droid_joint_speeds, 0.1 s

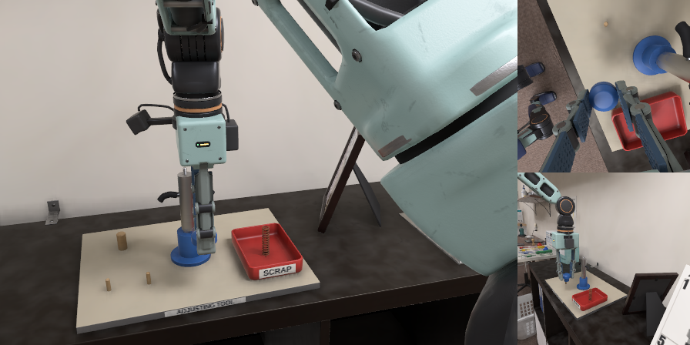R joints -40 43 -40 95 -146 -53 -100, 546 113 108, 1 1 -100, 100 -4 1, 36. Torso joints 322. Camera -97 190 466, 90 -22 -38, -25 -97 -1

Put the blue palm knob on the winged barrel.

[-0.15, -0.13, -0.27, -0.13, -0.05, -0.36, -0.59, 0.78, 0.001]
